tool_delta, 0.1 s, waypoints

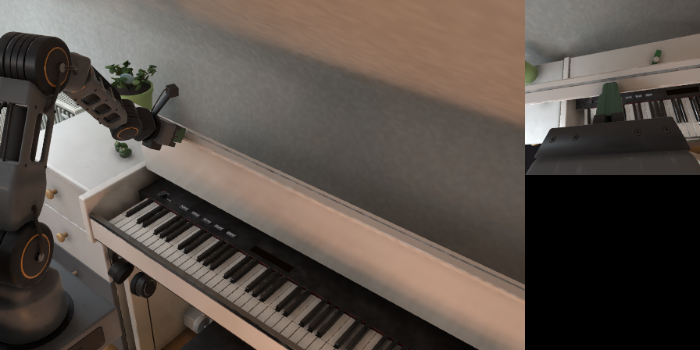R -210 751 1260, 52 57 63, 77 0 -64, 0. Camera 1761, 0 57 82, 100 0 0

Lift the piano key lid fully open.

R524501526499500501501
